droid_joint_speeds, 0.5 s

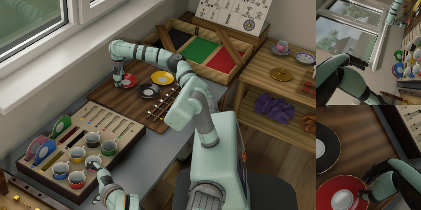R joints 94 88 -70 61 138 -110 -49, 572 -555 57, -9 -55 -83, 12 82 -56, 20, tips 13 23 104, 20 56 106, 6 56 105. L joints 29 87 48 113 142 -81 -5, 471 309 330, 58 -26 -77, -30 81 -50, 81, tips 13 10 103, 18 -89 104, 3 -90 105. Torso joints 73. Camera 241 1026 1259, 7 -77 -64, -99 -15 7

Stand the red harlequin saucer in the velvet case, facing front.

[-0.01, -0.01, 0.00, 0.01, -0.01, 0.02, 0.00, 0.75, 0.000, 0.000, 0.000, 0.000, 0.000, 0.000, 0.000, 0.000, 0.000, 0.00, 0.00, 0.00, 0.00, 0.00, 0.00, 0.00, 0.00, 0.000, 0.000, 0.000, 0.000, 0.000, 0.000, 0.000, 0.000, 0.000, 0.000]
